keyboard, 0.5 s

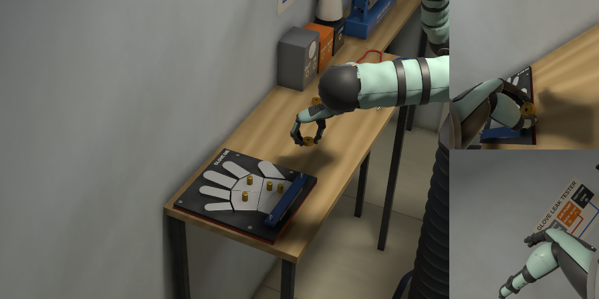R 294 614 1605, -90 -17 -41, -42 5 91, 81, tips 13 -10 103, 18 89 104, 3 89 105. L 185 1009 1369, 0 100 1, 100 0 0, 21, tips 13 -22 105, 20 -55 105, 5 -56 105. Base. Camera 1096, -1 60 80, 100 2 0

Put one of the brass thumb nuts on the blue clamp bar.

R> s1 L> a18 f18 s70 q10 x14
